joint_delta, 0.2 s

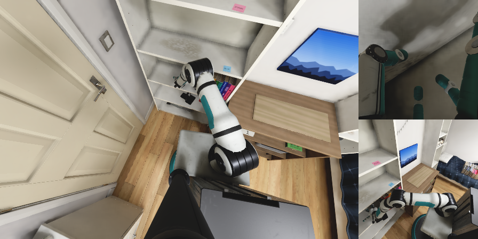R joints -29 75 76 64 -33 -32, 766 250 17, 78 -13 -62, 61 -12 79, 66, tips 0 -41 146, 113 -37 129, 24 34 146, -24 34 146, -102 -36 137. Torso joints 745. Base. Camera -2 201 904, 36 5 -93, 16 -99 0

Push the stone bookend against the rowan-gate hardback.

R509497514477498508499t500500500i500500500m500500500r500500500l470496467 B500500500
